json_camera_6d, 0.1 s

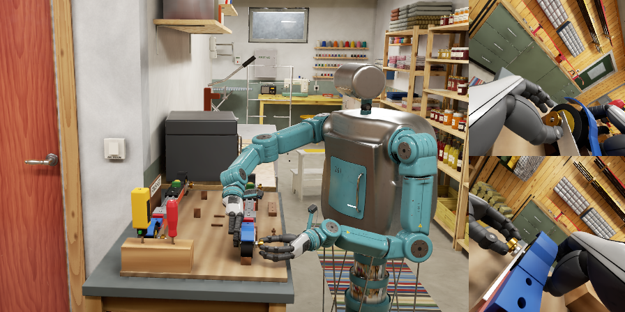R 3 249 1433, -3 99 -14, -5 -14 -99, 7, tips 16 32 124, 16 62 125, 7 45 62. L 86 259 1423, -100 -2 5, 5 -37 93, 36, tips 15 -21 124, 24 -72 125, 7 -73 125. Base. Camera 1495, 1 -98 -21
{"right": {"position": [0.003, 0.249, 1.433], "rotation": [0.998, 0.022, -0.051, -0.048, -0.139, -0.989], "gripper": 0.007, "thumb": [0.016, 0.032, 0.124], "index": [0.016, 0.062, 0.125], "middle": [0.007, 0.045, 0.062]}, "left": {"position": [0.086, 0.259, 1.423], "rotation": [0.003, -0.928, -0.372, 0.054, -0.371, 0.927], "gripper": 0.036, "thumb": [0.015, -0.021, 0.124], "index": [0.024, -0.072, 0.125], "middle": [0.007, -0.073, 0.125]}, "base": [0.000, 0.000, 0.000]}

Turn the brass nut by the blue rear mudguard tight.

{"right": {"position": [0.005, 0.248, 1.433], "rotation": [0.999, 0.021, -0.050, -0.047, -0.138, -0.989], "gripper": 0.000, "thumb": [0.019, 0.051, 0.117], "index": [0.019, 0.043, 0.118], "middle": [0.007, 0.045, 0.062]}, "left": {"position": [0.086, 0.267, 1.419], "rotation": [0.003, -0.928, -0.372, 0.054, -0.372, 0.927], "gripper": 0.036, "thumb": [0.015, -0.021, 0.124], "index": [0.024, -0.071, 0.125], "middle": [0.007, -0.073, 0.125]}, "base": [0.000, 0.000, 0.000]}
